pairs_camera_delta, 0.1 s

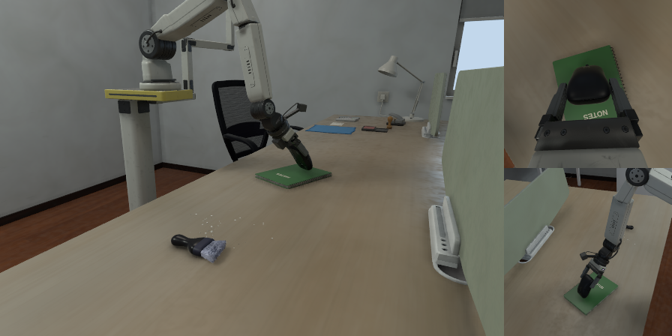R 146 -58 1047, 61 59 54, 50 24 -83, 63. Camera 1071, 1 -96 -28

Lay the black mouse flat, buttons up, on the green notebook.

position x=-11 y=+13 z=-3 rotation rx=-0.2 ry=-0.2 rz=+0.7 grip=-1
